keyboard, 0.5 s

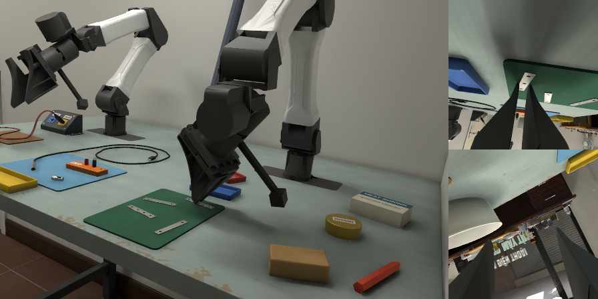R -468 125 864, -41 51 -75, 76 -25 -59, 75. L -22 223 593, -52 77 36, -57 0 -82, 11. Camera 239, 2 22 97, 100 -9 0

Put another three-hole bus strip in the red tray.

L> d2 r13 w5 i1 x6
